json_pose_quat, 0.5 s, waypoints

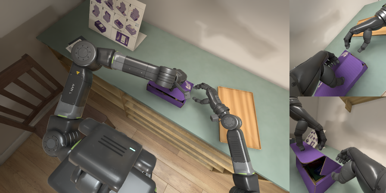R 597 -143 930, 13 69 -71, 77 39 51, 42, tips 15 18 124, 21 76 125, 4 74 125, -12 76 122, -27 78 110. L 552 -34 971, 5 -1 -100, -96 27 -5, 49, tips 15 -14 124, 21 -78 125, 4 -79 125, -13 -79 122, -27 -81 109. Base. Camera 158 -49 1602, 37 17 -91, 53 -85 5
{"right": {"position": [0.597, -0.143, 0.930], "rotation": [0.107, -0.417, -0.827, -0.362], "gripper": 0.042, "thumb": [0.015, 0.018, 0.124], "index": [0.021, 0.076, 0.125], "middle": [0.004, 0.074, 0.125], "ring": [-0.012, 0.076, 0.122], "little": [-0.027, 0.078, 0.110]}, "left": {"position": [0.552, -0.034, 0.971], "rotation": [0.016, -0.603, 0.797, -0.020], "gripper": 0.049, "thumb": [0.015, -0.014, 0.124], "index": [0.021, -0.078, 0.125], "middle": [0.004, -0.079, 0.125], "ring": [-0.013, -0.079, 0.122], "little": [-0.027, -0.081, 0.109]}, "base": [0.000, 0.000, 0.000]}

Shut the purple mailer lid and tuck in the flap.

{"right": {"position": [0.592, -0.156, 0.928], "rotation": [0.061, -0.260, -0.905, -0.330], "thumb": [0.015, 0.017, 0.125], "index": [0.021, 0.075, 0.126], "middle": [0.004, 0.075, 0.126]}, "left": {"position": [0.552, -0.034, 0.969], "gripper": 0.048, "thumb": [0.016, -0.016, 0.124], "index": [0.021, -0.079, 0.125]}}
